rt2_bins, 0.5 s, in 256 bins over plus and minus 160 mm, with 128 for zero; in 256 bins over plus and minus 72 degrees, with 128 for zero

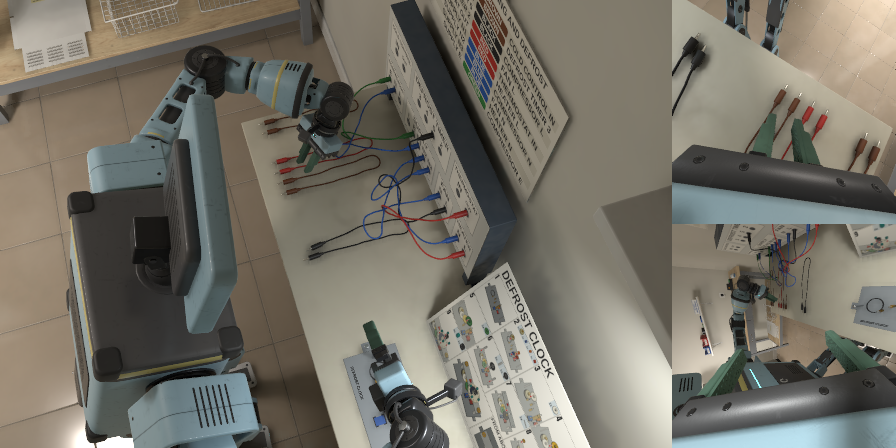R 407 -232 388, 2 84 -55, 23 -54 -81, 110. L 410 353 79, -47 -16 -87, -33 94 0, 23. Base. Camera 257 -527 1623, 10 41 -91, 96 -29 -2

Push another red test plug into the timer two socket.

0 128 128 128 128 128 128 0 108 157 110 128 128 96 202 128 128 128
